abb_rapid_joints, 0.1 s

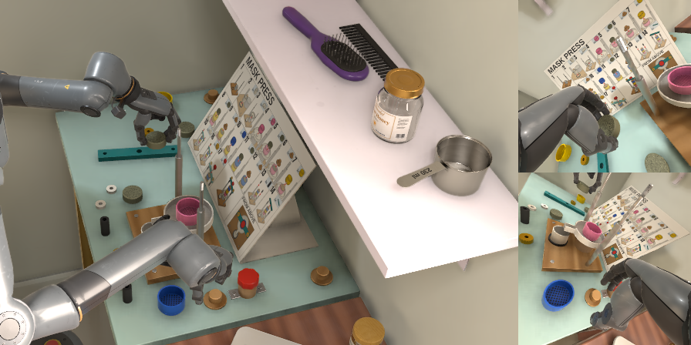R joints -6 45 -20 112 55 -54 -28, 458 -237 81, 0 1 -100, 64 77 0, 54, tips 16 11 123, 27 82 125, 6 82 125, -13 40 67. L joints -10 22 -33 123 -11 -74 41, 452 156 148, 0 1 -100, -100 -6 0, 41, tips 17 -16 124, 26 -74 125, 6 -74 125, -13 -41 60. Torso joints 762. Base. Camera 139 -1202 1350, 29 67 -68, 94 -32 8
T_ROB_R: MoveAbsJ [-5.9,44.8,-20.5,112.2,55.4,-53.5,-28.0], vmax, fine, tool0;
T_ROB_R: g_MoveTo 54.3;
T_ROB_R: Set_thumb [16.5,11.2,123.5];
T_ROB_R: Set_index [26.8,82.3,124.9];
T_ROB_R: Set_middle [5.6,81.7,124.7];
T_ROB_R: Set_ring [-13.1,40.0,66.8];
T_ROB_L: MoveAbsJ [-9.8,22.4,-33.0,123.3,-10.8,-73.9,41.3], vmax, fine, tool0;
T_ROB_L: g_MoveTo 40.9;
T_ROB_L: Set_thumb [17.2,-16.4,124.0];
T_ROB_L: Set_index [26.0,-73.6,124.7];
T_ROB_L: Set_middle [5.6,-74.0,124.6];
T_ROB_L: Set_ring [-13.4,-41.5,59.7];
Set_torso [762.2];
Set_base [0.0,0.0,0.0];

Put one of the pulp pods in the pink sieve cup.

T_ROB_R: MoveAbsJ [-5.9,44.8,-20.5,112.1,55.4,-53.5,-28.0], vmax, fine, tool0;
T_ROB_R: g_MoveTo 54.5;
T_ROB_R: Set_thumb [16.6,10.5,123.5];
T_ROB_R: Set_index [27.0,82.4,124.9];
T_ROB_R: Set_ring [-13.2,39.9,66.8];
T_ROB_L: MoveAbsJ [-12.9,23.9,-39.3,127.3,-12.1,-72.4,39.0], vmax, fine, tool0;
T_ROB_L: g_MoveTo 25.9;
T_ROB_L: Set_thumb [16.9,-22.8,122.9];
T_ROB_L: Set_index [25.9,-72.0,124.1];
T_ROB_L: Set_middle [5.6,-70.1,123.6];
T_ROB_L: Set_ring [-13.2,-41.5,59.6];
